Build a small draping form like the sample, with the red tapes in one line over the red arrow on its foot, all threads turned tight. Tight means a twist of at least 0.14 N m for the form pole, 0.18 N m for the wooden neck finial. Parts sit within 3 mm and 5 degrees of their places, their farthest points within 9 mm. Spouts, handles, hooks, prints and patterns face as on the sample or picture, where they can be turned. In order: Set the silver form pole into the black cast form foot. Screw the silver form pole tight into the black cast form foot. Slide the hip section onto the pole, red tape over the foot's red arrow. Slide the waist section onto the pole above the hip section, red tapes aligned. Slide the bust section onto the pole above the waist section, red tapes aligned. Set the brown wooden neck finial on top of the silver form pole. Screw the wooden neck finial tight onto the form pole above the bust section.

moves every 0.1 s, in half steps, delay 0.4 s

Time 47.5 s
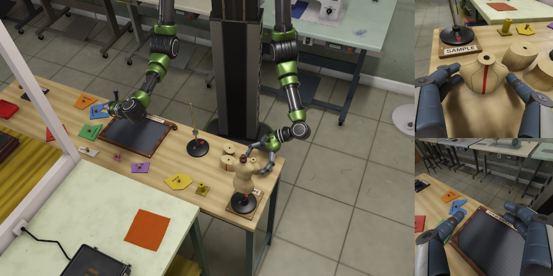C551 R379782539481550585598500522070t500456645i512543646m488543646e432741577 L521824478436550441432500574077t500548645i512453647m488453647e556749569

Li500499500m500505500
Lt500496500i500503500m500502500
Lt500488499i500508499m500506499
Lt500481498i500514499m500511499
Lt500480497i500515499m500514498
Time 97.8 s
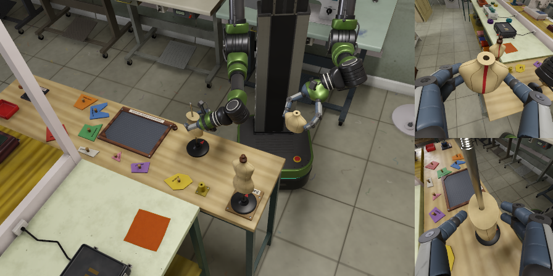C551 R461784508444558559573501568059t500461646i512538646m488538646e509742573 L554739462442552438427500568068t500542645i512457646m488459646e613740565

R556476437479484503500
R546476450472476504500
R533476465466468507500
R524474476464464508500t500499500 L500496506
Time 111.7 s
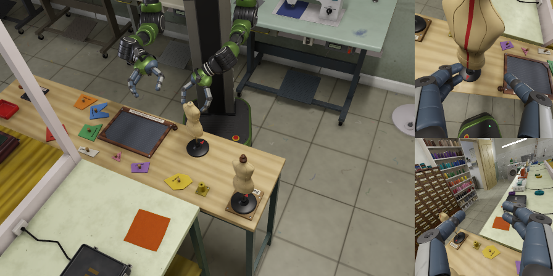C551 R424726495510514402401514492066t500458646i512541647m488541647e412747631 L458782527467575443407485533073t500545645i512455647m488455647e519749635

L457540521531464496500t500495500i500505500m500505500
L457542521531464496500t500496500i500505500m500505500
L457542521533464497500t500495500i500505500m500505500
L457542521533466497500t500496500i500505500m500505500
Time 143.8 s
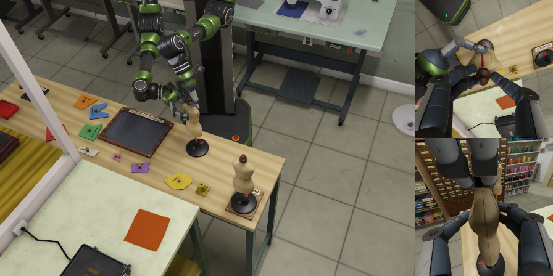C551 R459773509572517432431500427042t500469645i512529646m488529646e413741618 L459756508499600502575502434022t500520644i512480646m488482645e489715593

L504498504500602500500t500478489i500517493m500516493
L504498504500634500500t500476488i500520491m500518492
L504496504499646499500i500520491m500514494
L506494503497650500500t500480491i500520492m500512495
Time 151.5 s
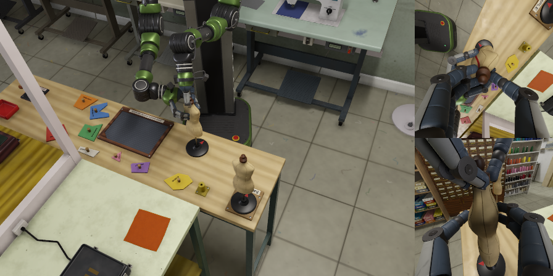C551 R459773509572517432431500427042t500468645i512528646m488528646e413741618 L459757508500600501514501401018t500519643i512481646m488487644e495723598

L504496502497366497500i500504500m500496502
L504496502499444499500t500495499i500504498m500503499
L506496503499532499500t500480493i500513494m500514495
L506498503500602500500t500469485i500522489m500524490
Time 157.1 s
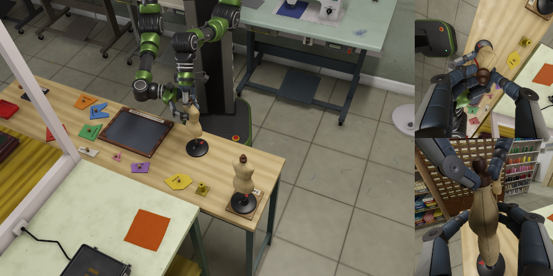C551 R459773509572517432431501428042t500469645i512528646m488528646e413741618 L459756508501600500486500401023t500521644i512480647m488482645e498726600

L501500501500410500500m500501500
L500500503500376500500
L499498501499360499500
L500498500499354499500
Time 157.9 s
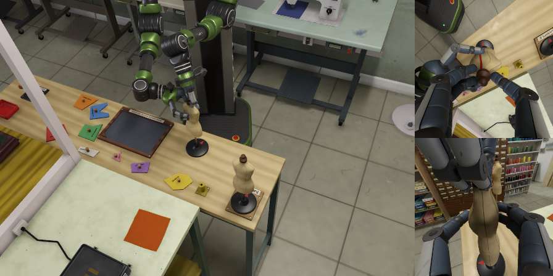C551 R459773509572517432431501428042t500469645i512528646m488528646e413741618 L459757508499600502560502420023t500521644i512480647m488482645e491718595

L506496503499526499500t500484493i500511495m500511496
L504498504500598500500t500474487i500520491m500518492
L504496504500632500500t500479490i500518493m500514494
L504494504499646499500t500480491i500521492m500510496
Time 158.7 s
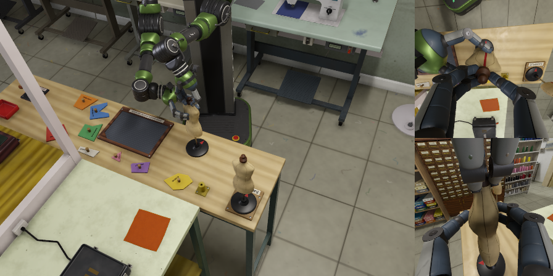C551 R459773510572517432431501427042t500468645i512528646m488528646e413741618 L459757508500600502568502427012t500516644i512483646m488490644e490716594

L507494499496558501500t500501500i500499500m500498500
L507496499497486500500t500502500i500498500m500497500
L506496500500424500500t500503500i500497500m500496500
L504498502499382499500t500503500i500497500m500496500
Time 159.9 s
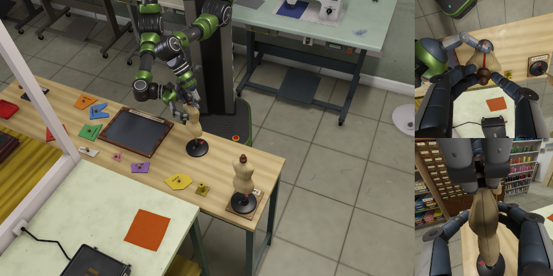C551 R459773509571517432431500428042t500469645i512528646m488528646e413741618 L459757508499600501586501449023t500521645i512481647m488481646e487711591

L504496504500630500500t500473485i500523489m500522491
L504496504499644499500t500477488i500521491m500516494
L506494503497648500500t500478489i500523490m500511496
L506494503497650500500t500480491i500523491m500507498
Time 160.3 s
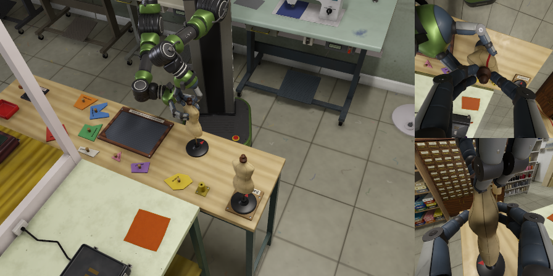C551 R459773509572517432431501427042t500468645i512528646m488528646e413741618 L459757508499600501592501460016t500517645i512483647m488485645e487708589

L507494502496648501500t500483493i500519493m500506499
L506494500494614500500t500493497i500508497m500502499
L507494499494564500500t500501500i500499500m500499500
L507496499497492500500t500502500i500498500m500497500
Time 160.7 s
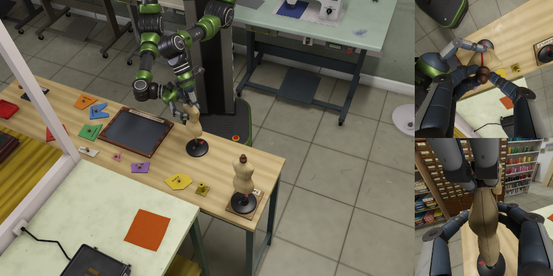C551 R459773510572517432431500427042t500468645i512528646m488528646e413741618 L459757508500600502535502406011t500515644i512483647m488491643e493722597

L506496500499428501500t500502500i500497500m500496500
L504498502500384500500t500503500i500497500m500496500
L503496500499362499500
L501496499499354499500t500501499
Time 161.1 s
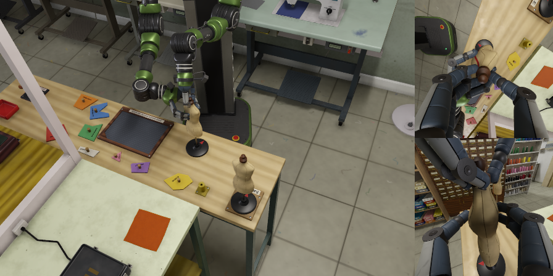C551 R459773509572517432431500427042t500468645i512528646m488528646e413741618 L459757508501600500491501400016t500518644i512481647m488489644e497726600

L501496499497352497500t500500501i500504500m500495502
L503496500497354497500t500498501i500506499
L503496500497358497500
L504496502497422497500t500497501i500504500
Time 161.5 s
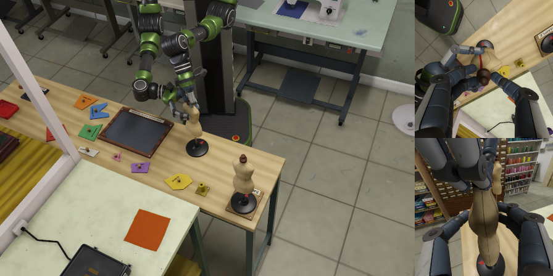C551 R459773509572517432431500428042t500468645i512528646m488528646e413741618 L459757508500600502557502418022t500521644i512479647m488484644e491719596

L504494502499510499500t500493498i500506498m500505499
L504498504500586500500t500481491i500516494m500515495
L504498504500628500500t500472484i500524489m500523491
L504496504497642500500t500475487i500522490m500517493
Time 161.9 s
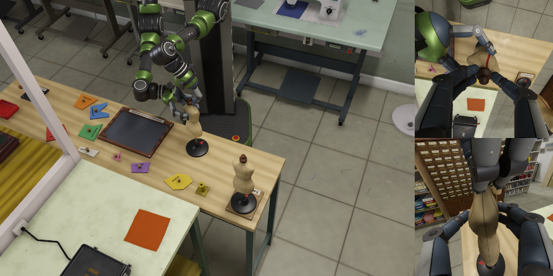C551 R459773509572517432431501428042t500468645i512528646m488528646e413741618 L459757508500600501597500477021t500520646i512483647m488480646e485703587

L506494503497648500500t500477489i500524490m500513495
L506494503497650500500t500479490m500508497
L507494502497650500500t500482492i500521492m500507498
L506494500494616500500t500491497i500510497m500502499
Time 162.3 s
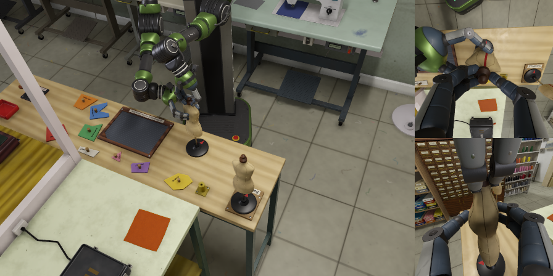C551 R459773509572517432431501427042t500468645i512528646m488528646e413741618 L459757508500600502571502430012t500515643i512483646m488490643e489715594

L507494499496570501500t500501500i500499500m500499500
L507496499496500501500t500501500i500498500m500498500
L506496500499434501500t500502500i500497500m500497500
L504496502499386501500t500503500i500497500m500496500
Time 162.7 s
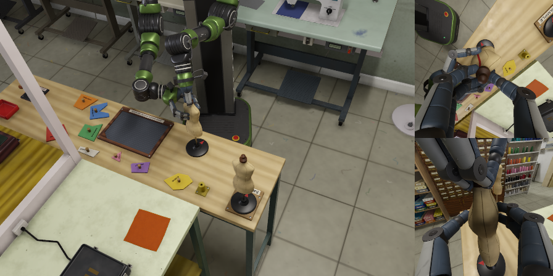C551 R459773509572517432431500427042t500468645i512528646m488528646e413741618 L459757508501600502500502400012t500516644i512483647m488490643e496725599

L503496500499362499500
L503498500499354499500t500501499
L501496499497352497500t500501501i500503500m500495502
L501496499497354497500t500498501i500506499
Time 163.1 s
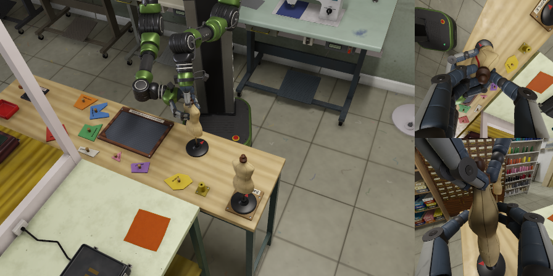C551 R459773509572517432431500427042t500468645i512528646m488528646e413741618 L459757508500600501518501402020t500519644i512480647m488486644e495724599

L503496500497356497500
L504496502499414499500t500497501i500504500
L506494503499502499500t500494498i500505498m500504499
L506496503500580500500t500482492i500515494m500514495
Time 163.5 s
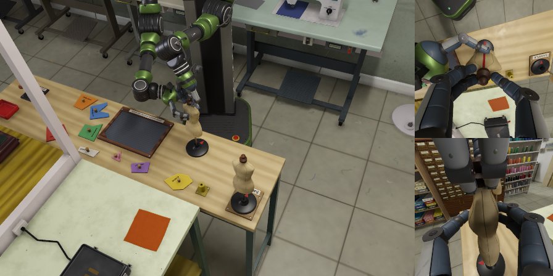C551 R459773509572517432431501428042t500468645i512528646m488528646e413741618 L459757508499600501584501446023t500521645i512481647m488481646e488712591

L504498504500624500500t500472485i500524489m500523491
L504496504499642499500t500474486m500519492
L504494504497648500500t500476487i500524489m500514494
L506494503497650500500t500477489i500524490m500512496
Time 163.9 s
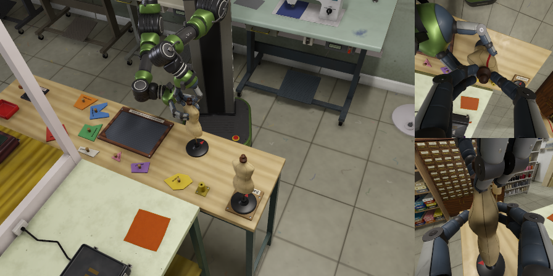C551 R459773509572517432431501427042t500468645i512528646m488528646e413741618 L459757508499600501593501463017t500518645i512483647m488484645e486707589

L507494502496650501500t500479490i500522491m500510496
L506494500494620500500t500490496i500511496m500505498
L506494497496576501500t500501500i500500501m500500499
Lt500501500i500498500m500499500
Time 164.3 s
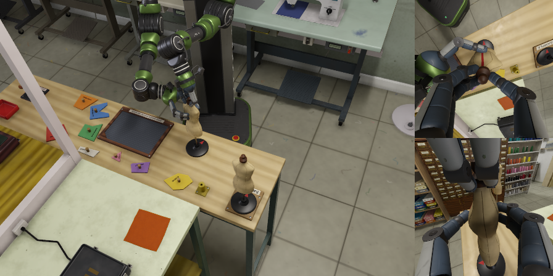C551 R459773510572517432431501427042t500468645i512528646m488528646e413741618 L459757508500600502538502408013t500516644i512483646m488488644e493721597

Lt500502500i500497500m500498500
Lt500502499i500497499m500498499
L504498502499500501500m500499499
hold
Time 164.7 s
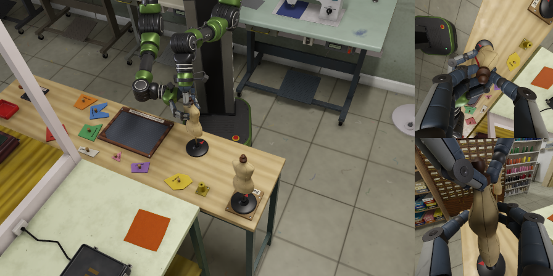C551 R459773509572517432431500427042t500468645i512528646m488528646e413741618 L459757508501600501487501401017t500518644i512482647m488486644e498726600

L504498502
L504498502500490500500m500502499
L503498503500450500500m500503499
L503498503500406500500t500499500
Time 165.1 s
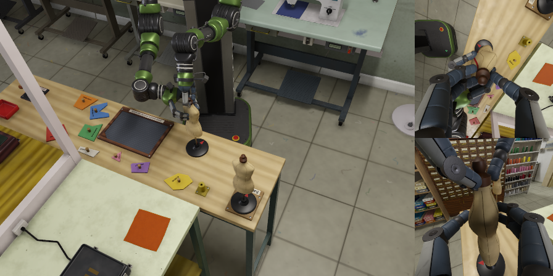C551 R459773509572517432431501428042t500468645i512528646m488528646e413741618 L459757508501600500486500401022t500520643i512479646m488482644e498726600

L503498503500374500500
L501498501499358499500m500504499
L500498500499354499500
L501496499497352497500t500505502i500504500m500496502
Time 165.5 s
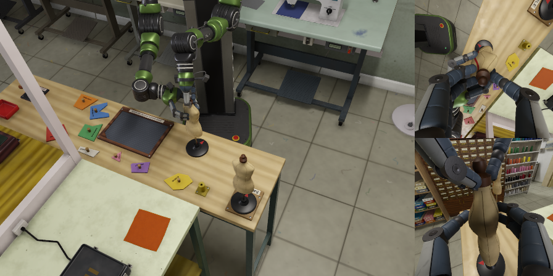C551 R459773509571517432431501428042t500468645i512528646m488528646e413741618 L460757508500600501507501400023t500520643i512479646m488482644e496725599

L501496499497352497500m500494502
L506496500497372497500i500504500m500494502
L504496502499452499500t500501500i500499500m500498501
L506496503499540499500t500486496i500509497m500510498
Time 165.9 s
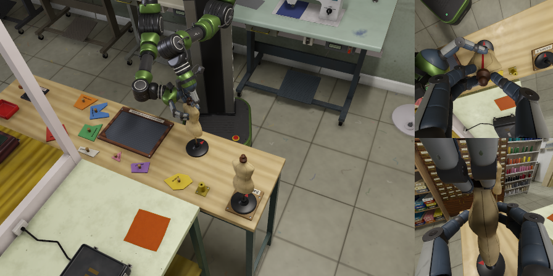C551 R459773509572517432431501428042t500468645i512528646m488528646e413741618 L459757508499600502576502435022t500520644i512479646m488483644e489715593

L504498504500606500500t500474489i500519492m500521493
Rt500535486i500473491m500474491 L504496504500636500500t500468483i500525488m500526489
L506496503499646499500t500474486i500523489m500519492
L506494503497648500500t500476488i500523490m500517493
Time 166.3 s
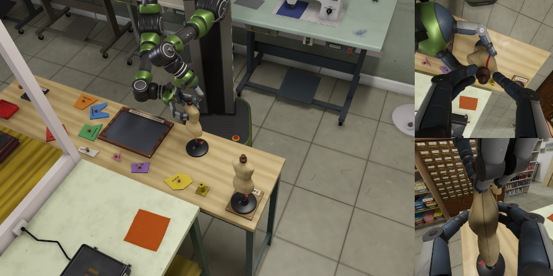C551 R459773509572517432431501427042t500468645i512528646m488528646e413741618 L459757508500600501595500470025t500522645i512481646m488479646e486706588

L506494503497648500500t500474486i500525489m500519492
L506494503496638501500t500481491i500518493m500514495
L506494500496598501500t500494498i500505499m500504499
L507494499496544501500t500501500i500499500m500499500
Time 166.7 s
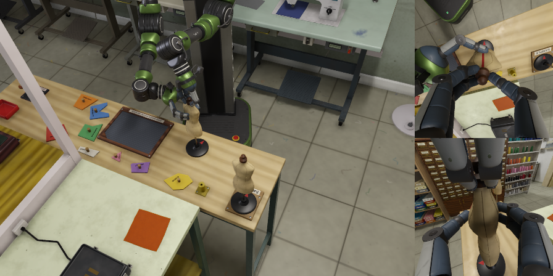C551 R459773509572517432431500427042t500468645i512528646m488528646e413741618 L459757508500600502547502412013t500516642i512484645m488487644e492720597

L507496502497472500500t500502500i500498500m500497500
L506498503500414500500i500498499
L504498504500376500500
L501496504499360499500t500504502i500503501m500497502
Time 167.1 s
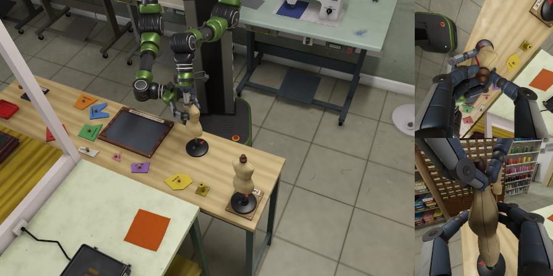C551 R459773509571517432431500428042t500468645i512528646m488528646e413741618 L459757508500600501490501401016t500518643i512484646m488486645e498726600

L501496501499354499500t500504502i500502501m500497502
L501496501497362497500
L503496500497402497500t500495499i500503499m500505499
L504496502497456497500t500480493i500513495m500515495
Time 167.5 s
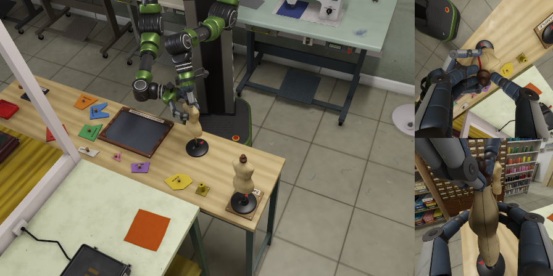C551 R459773509571517432431501428042t500469645i512528646m488528646e413741618 L460757509500600502544502410021t500520644i512482645m488482645e493722597

L504498502499526499500t500496500i500499500m500505500
L504496502500582500500t500501501i500501500m500501500
L506496500500616500500t500490496i500510497m500512496
L507498499500632500500t500476488i500521491m500520491
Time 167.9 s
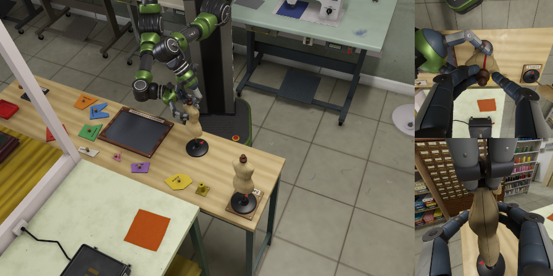C551 R459773509571517432431501428042t500469645i512528646m488528646e413741618 L460757509500600501587500451017t500518644i512485646m488483646e488712592

L507498499499636501500t500471483i500524488m500524488
L506496497497628500500t500473485i500521490
L506494497496592501500t500473485i500521490m500523490
L506494497t500472485i500522490m500523490
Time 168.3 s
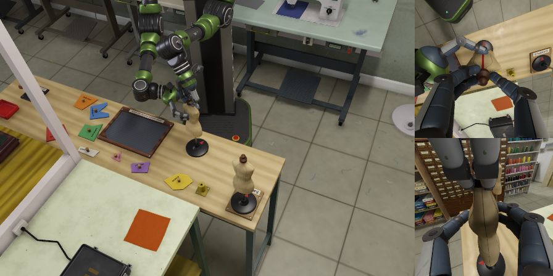C551 R459773509571517432431501428042t500469645i512528646m488528646e413741618 L460757508500600502551501414014t500517644i512487646m488484646e492720597

Li500522489m500524489
hold
hold
L504494499497502500500t500473486i500521490m500522490
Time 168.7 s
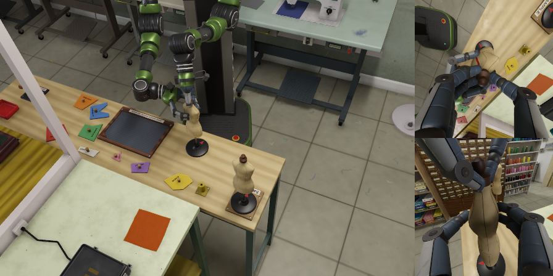C551 R459773509571517432431501428042t500469645i512528646m488528646e413741618 L460757508501600501498501400013t500516643i512488645m488485645e497726600

L503494500t500487494i500511496m500511496
Lt500501500i500500501m500500501
L501494501t500502500i500499500m500499500
L499496501499494501500t500500499
L500498503500464500500t500501500i500500499m500500499
L503498503500430500500t500502500i500498499m500499499
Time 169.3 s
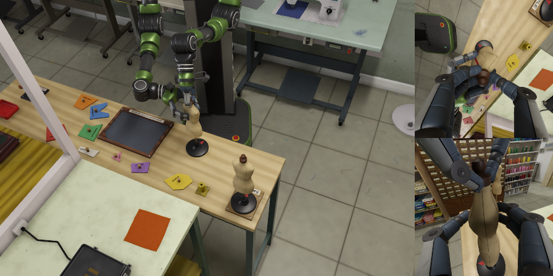C551 R459773509571517432431501428042t500469645i512528646m488528646e413741618 L460757508500600501495501400014t500517644i512487645m488484646e497726600

L504498504500402500500m500499499
L504496504499390499500t500500501i500501500m500502500
L503498503499386499500t500489497i500510498m500510498
L501496501499390499500t500479491i500518494m500518494
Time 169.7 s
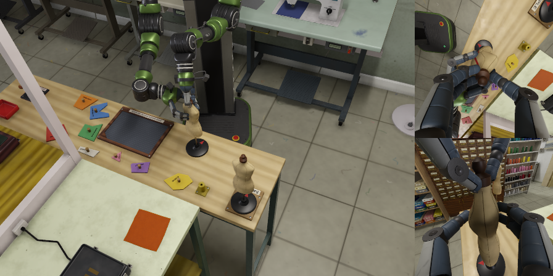C551 R459773509571517432431501428042t500469645i512528646m488528646e413741618 L460757508500600501504501400019t500519644i512485646m488481646e496725599

L503496500499420499500t500472486i500523490m500524490
L503496500499460499500t500473485m500525488
L503494500499518499500t500473485i500520490m500528487
L503494500499566501500
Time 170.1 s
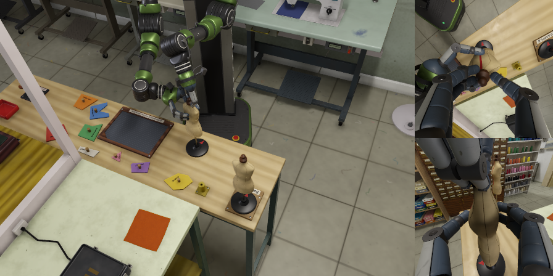C551 R459773509571517432431501428042t500469645i512528646m488528646e413741618 L460757509500600501560501420016t500518644i512487645m488482646e491718595

L504494499499598501500
L506494497499612501500
L503494497497616500500t500475486i500509495m500529486
L500494497497612500500t500478488i500504498m500528487
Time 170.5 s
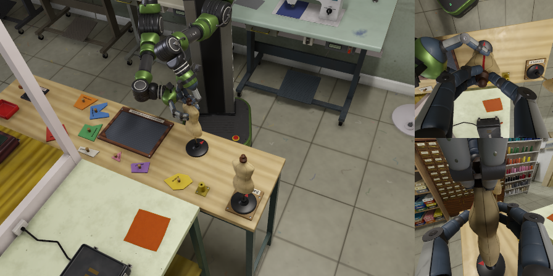C551 R458773509572517432431501428042t500469645i512529646m488529646e413741618 L460757509500600501573500432013t500516643i512490645m488482646e490717595

L499492499494582500500t500479490i500500501
Lt500481490i500499501m500527488
Lt500482491i500500501m500526489
Lt500482492i500499501m500523491
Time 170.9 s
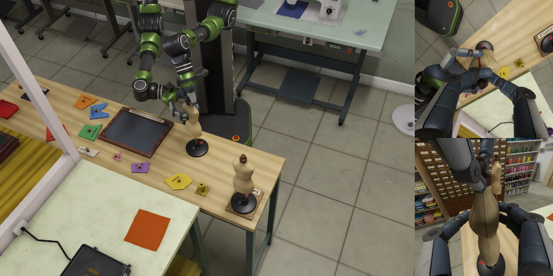C551 R458773509571517432431501428042t500469645i512529646m488529646e413741618 L460757508500600502522502402003t500513642i512505637m488481646e496724599

Lt500483492m500522491
Lt500484493i500499501m500524490
Lt500492497i500499500m500513496
L501494504500500500500t500500499i500500499m500501500
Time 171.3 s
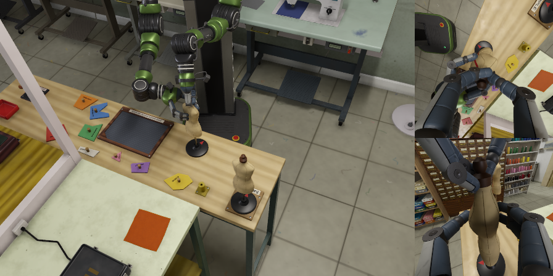C551 R458773509571517432431501428042t500469645i512529646m488529646e413741619 L460757508501600500495500400004t500514643i512505638m488481646e498726600

Lt500501500i500499500m500499500
Lt500502500i500497501m500498500
Rt500518495i500485496m500486496 Lt500502499i500495501m500497499
R503498503t500499500i500499500m500499500 L503498503t500508500i500484504m500492499
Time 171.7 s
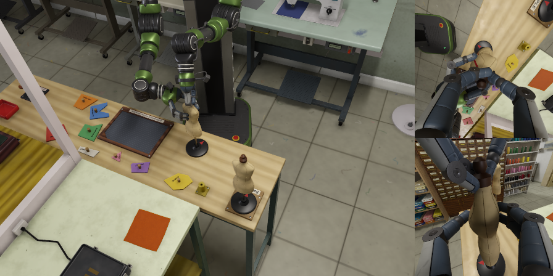C551 R459773509571517432431501428042t500469645i512529646m488529646e413741619 L460757508501600500494500400006t500515643i512505638m488480647e498726600

Rt500499500i500501500m500501500 L503488503t500515501i500473507m500491500
Rt500497500i500502500m500502500 L501468501i500465508m500494500
Rt500497500i500503500m500503500 L505450493t500506502i500463506
R503496503t500492500i500509500m500509500 L512434478t500501501i500484503
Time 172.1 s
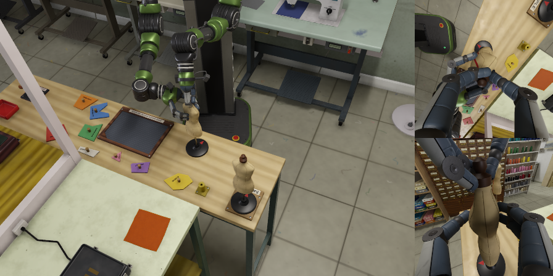C551 R459773509571517432431501428044t500468645i512530646m488530646e413741618 L460756508501600500494500400013t500519643i512501638m488477647e498726600

Rt500491500i500511500m500510500 L523440454i500498501
R501494501t500494500i500508500 L536462429i500506500
R495496507 L539480421
R487498515t500499501 L535492432
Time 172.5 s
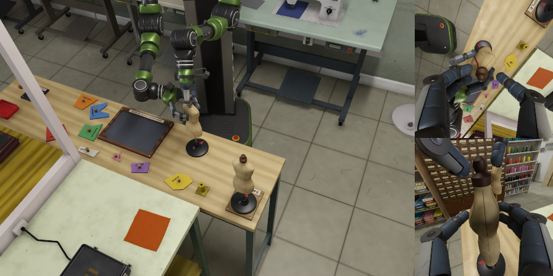C551 R459773509572517432431501428052t500464645i512533646m488533646e413741618 L461750506501600500494500400046t500530645i512465646m488471647e497724598

R467500535 L525496456
R445498559 L514498479i500501500
R426498579
R414498587
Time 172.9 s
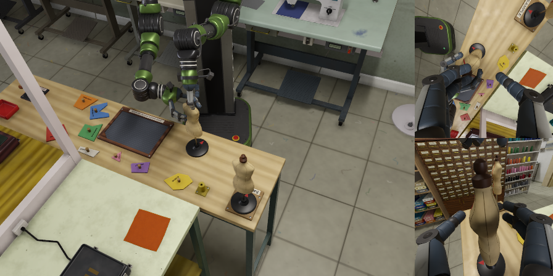C551 R458773510571517432431501428066t500458645i512541646m488541646e413741619 L466745495501600501494501400043t500530645i512470646m488471647e498715589

R422500580
R439500561
R463500539
hold
